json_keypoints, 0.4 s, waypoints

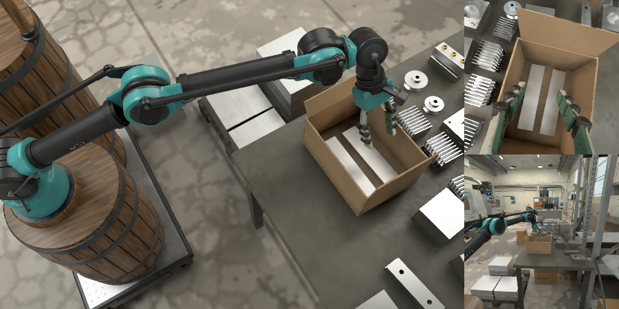R 602 828 175, 45 3 -89, 3 -100 -2, 59. Camera 931 319 1156, -43 14 -89, 48 87 -9
{"arm": {"points": [547.7, 825.2, 282.1, 600.7, 868.0, 175.7, 603.0, 788.8, 174.5]}}

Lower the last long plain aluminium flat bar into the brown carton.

{"arm": {"points": [540.2, 799.2, 373.8, 593.5, 842.2, 267.5, 595.8, 763.0, 266.3]}}
